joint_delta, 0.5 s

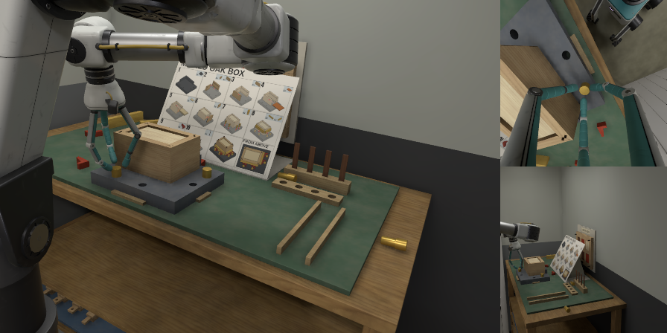R joints 75 14 -96 110 65 -89 -2, 482 84 80, 14 -4 -99, -17 98 -6, 28, tips 0 -20 200, 17 11 200, -18 10 200. Torso joints 469. Base. Camera -326 -340 456, 92 11 -39, 15 -99 8

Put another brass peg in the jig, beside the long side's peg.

R578564583579589437532510t500494500i505503500m495503500 T501 B500500500
